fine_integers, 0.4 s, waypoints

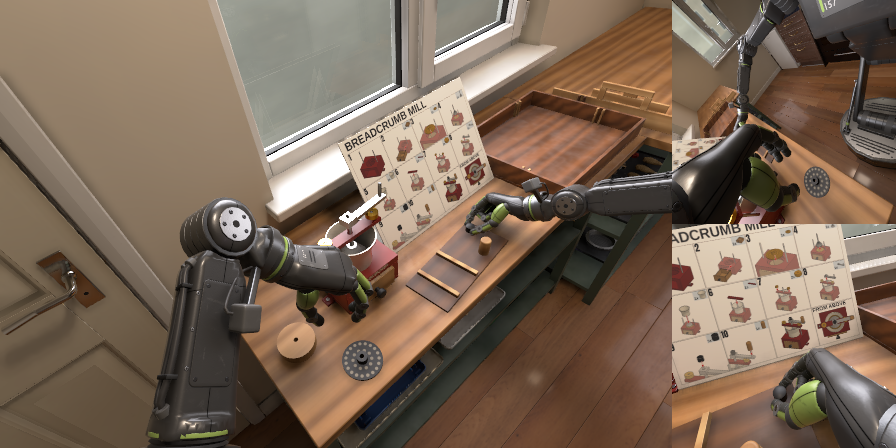R 575 -404 19, 36 62 -70, 86 -50 0, 7, tips 16 31 124, 15 63 125, 6 44 69, -9 41 61, -21 40 55. L 498 62 226, 1 0 -100, 46 89 0, 39, tips 14 -20 125, 24 -73 126, 6 -74 125, -10 -40 66, -21 -39 59. Base. Camera 236 195 682, 62 -38 -69, -62 -77 -13
57475,-40366,1937,-22435,-12886,-9404,736,1575,3112,12422,1524,6301,12533,633,4395,6871,-950,4099,6068,-2118,4046,5479,49756,6216,22598,7354,30445,-26,3857,1442,-2000,12479,2410,-7343,12572,606,-7370,12527,-969,-4004,6582,-2134,-3887,5917,0,0,0

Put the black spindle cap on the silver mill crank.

57565,-39616,5291,-22272,-13047,-9319,43,1506,3569,12322,1553,5899,12378,623,4386,6911,-958,4117,6060,-2090,4044,5466,49760,6209,22602,7354,30439,-27,3889,1459,-2010,12481,2415,-7393,12548,630,-7421,12533,-979,-4034,6578,-2129,-3898,5849,9,-8,1
